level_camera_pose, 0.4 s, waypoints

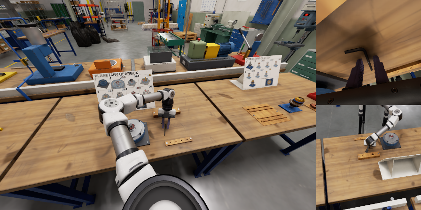R 52 590 422, -7 86 -50, 99 0 -13, 22. Base. Camera 607, 0 68 73, 100 0 0
R513647356493586450599500487022 B500500500

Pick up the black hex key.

R513648356493586450599500487000
